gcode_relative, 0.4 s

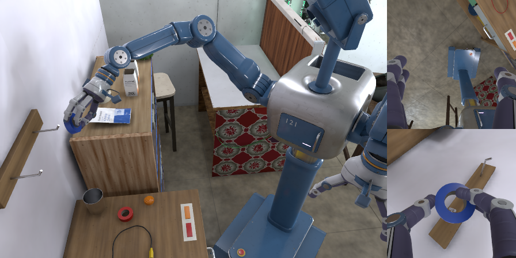R 715 -508 1354, 83 5 -56, 51 35 79, 40, tips 0 -30 145, 12 14 143, -12 40 147. L 547 225 1380, 0 0 -100, 0 -100 0, 126, tips 0 75 145, 12 -74 147, -12 -74 147. Camera 1018 183 1901, -59 -47 -65, -62 78 0

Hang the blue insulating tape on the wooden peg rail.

T1 G91 G1 X12.7 Y-9.5 Z-0.7 A0.1 B-0.2 C-0.9 S24.7
